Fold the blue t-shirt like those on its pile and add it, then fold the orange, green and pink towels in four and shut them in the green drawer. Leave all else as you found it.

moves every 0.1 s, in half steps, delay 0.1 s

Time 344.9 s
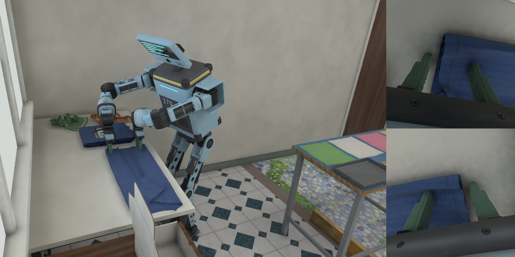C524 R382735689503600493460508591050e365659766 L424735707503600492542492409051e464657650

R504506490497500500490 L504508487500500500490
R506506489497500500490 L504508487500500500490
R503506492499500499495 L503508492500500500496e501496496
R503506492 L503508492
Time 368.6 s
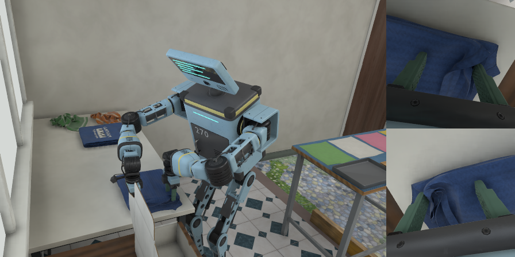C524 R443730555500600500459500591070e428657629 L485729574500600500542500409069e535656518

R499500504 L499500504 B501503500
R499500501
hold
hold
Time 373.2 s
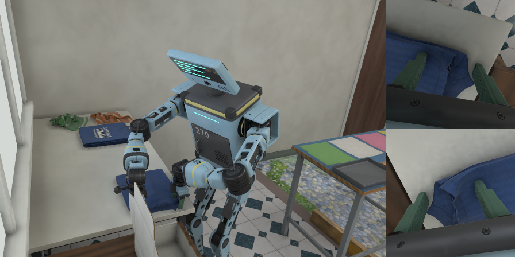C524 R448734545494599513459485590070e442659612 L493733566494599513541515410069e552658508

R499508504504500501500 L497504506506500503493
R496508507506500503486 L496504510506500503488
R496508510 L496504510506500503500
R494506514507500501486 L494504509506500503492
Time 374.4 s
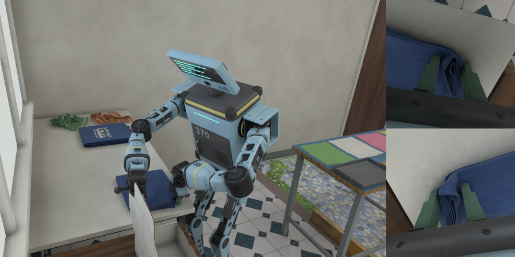C524 R447734548490597522460476588032e444659610 L492734569490597523541525412031e554660508

R494504511 L494500509506500503500
R496502507503500503494 L497500506503500503494
R496502507 L497500506501500501500
R496502507500500500492 L497500506500500500493
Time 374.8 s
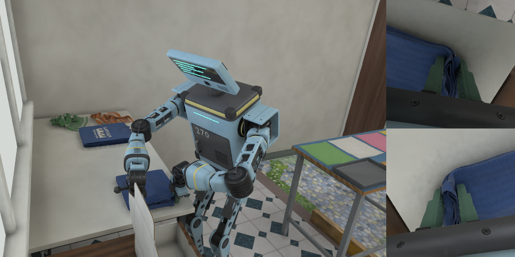C524 R446734550488596525460473588021e444659610 L491733571488596525540527413020e554661508

R494502509 L497500506
R496502507501500499493 L497500506500500500494
R497504506
R497506506 L500502503
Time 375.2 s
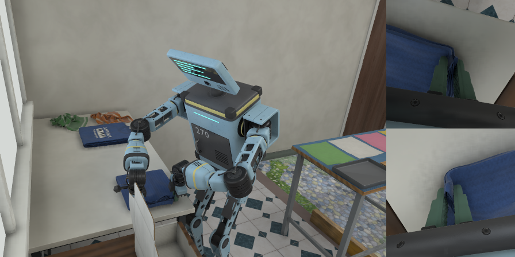C524 R445733551489596525460472587011e443658611 L490733572488596525540528413010e553661508

R496506504500500500495 L501504501499500499495
L500504500
hold
hold
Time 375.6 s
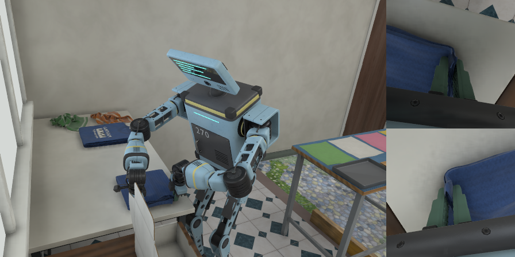C524 R445733551489596525460472587009e442658611 L490733572488596525540528413009e553661508

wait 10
R499504501 L501500499
R499492501 L500488500
R497474503e486478506 L499472501
R496452507e479466510 L497450506e491468494
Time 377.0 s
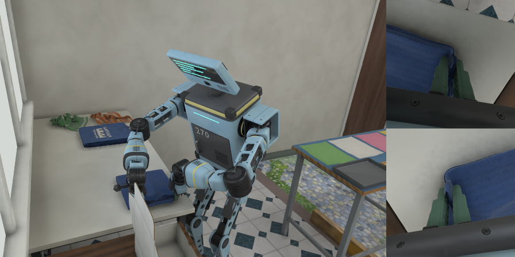C524 R445731552489596525460472587008e442658612 L490731572488596525540527413008e553661508

R494434509 L496434510e489460494
R496428510497500500500 L496428513499500499500e484458499
R496430513494500497500 L496430516497500497500e477460503
R492430517493500496500 L490432518494500497500
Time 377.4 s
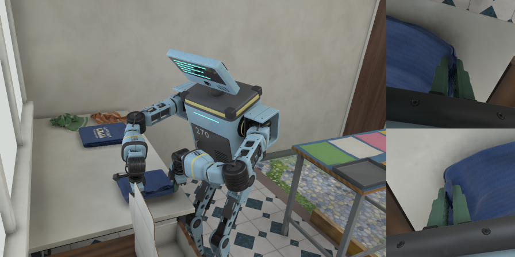C524 R444718554489596524460474588008e437650614 L490717574489596524540526412008e551653507

R489434523493500496500 L489434523493500496500
R487434527493500496500 L487434527493500496500
R487434530493500496500 L486436528493500496500
R486436531494500497500 L486438528493500496500
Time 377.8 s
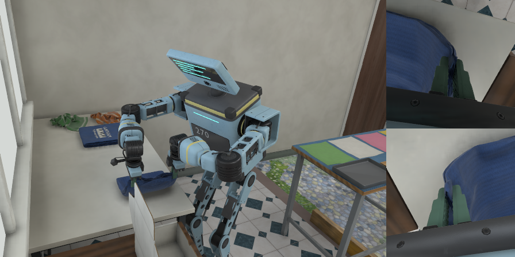C524 R442703559492598518459480589008e429643623 L487702580491598519541521411008e543645510

R486436531494500497500 L486436528493500496500
R487436530493500496500e476466544 L486436531493500496500e459450530
R486436531493500496500e478466545 L486438531493500496500
R486436531493500496500e480470545 L486438531493500496500
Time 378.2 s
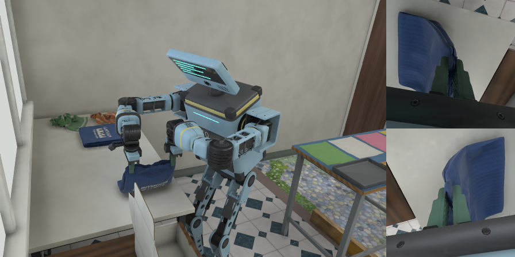C524 R439689565494599513458486590008e423636632 L484689586494599513541515410008e534635515

R486438531493500496500e482474547 L486438531491500494500
R485438533490500496500e483474548 L483436531490500496500
R485440533490500496500 L485440533490500496500
R485440535491500494500 L483440534492500497500
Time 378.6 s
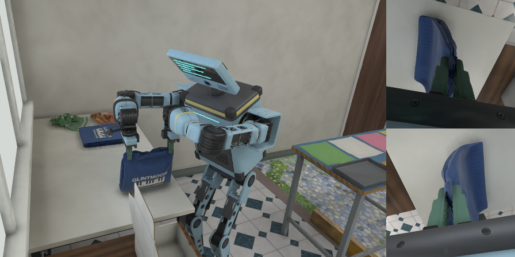C524 R436676572497600506458493590008e419630642 L481675593497600506542507409008e526625524

R485442535493500496500 L485442533492500497500
R487452527493500496500 L487452527493498496500
R492466520494500497500 L490466521494498497500
R496482510 L494484509
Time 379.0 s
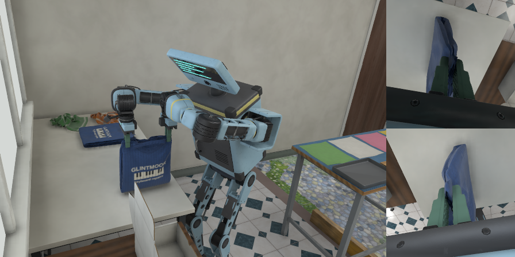C524 R433665579500600501458500591008e417626652 L478664600500600501542501409008e521616533

L499494501
hold
R500500500
hold
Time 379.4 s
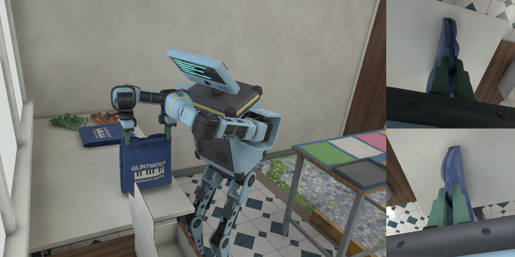C524 R432663579500600500458500591008e416626654 L477662600500600500542500409008e520615535

hold
hold
hold
hold
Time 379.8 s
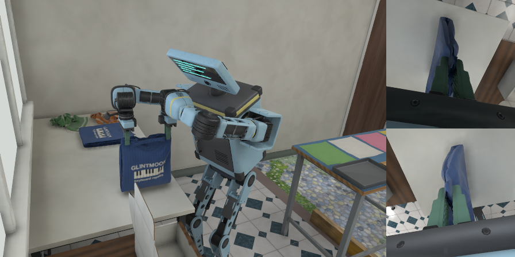C524 R432663580500600500458500591008e416626654 L477662600500600500542500409008e520615535

hold
hold
hold
hold
